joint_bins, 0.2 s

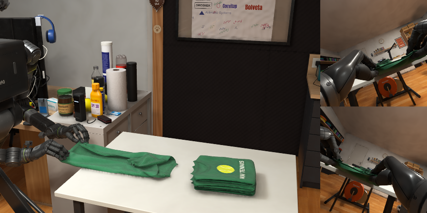R joints -19 15 -36 103 47 32 -37, 355 -36 840, 83 34 -44, 47 0 88, 0, tips 15 38 126, 20 52 126, 5 53 126, -13 47 121, -28 48 109. L joints -28 8 -14 106 -1 24 11, 355 103 840, 83 -35 -44, -47 0 -88, 1, tips 15 -36 125, 21 -51 126, 3 -52 126, -13 -48 122, -28 -49 109. Torso joints 336. Base. Camera 1183 -1232 1531, -30 90 -32, 95 32 0

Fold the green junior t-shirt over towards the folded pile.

119 126 133 140 133 117 120 0 128 128 128 128 128 128 128 128 128 128 128 128 128 128 128 121 129 128 140 129 118 128 0 128 128 128 128 128 128 128 128 128 128 128 128 128 128 128 128 128 128 128
